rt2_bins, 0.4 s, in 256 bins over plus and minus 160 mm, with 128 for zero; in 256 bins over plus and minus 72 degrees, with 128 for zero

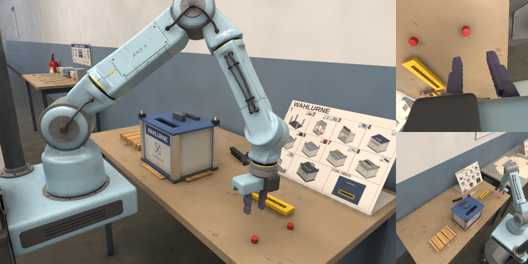R 406 -336 906, -1 0 -100, -99 14 1, 34. Camera -97 -738 1297, 58 76 -31, 80 -60 1

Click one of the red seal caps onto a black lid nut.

0 128 126 86 128 128 141 135
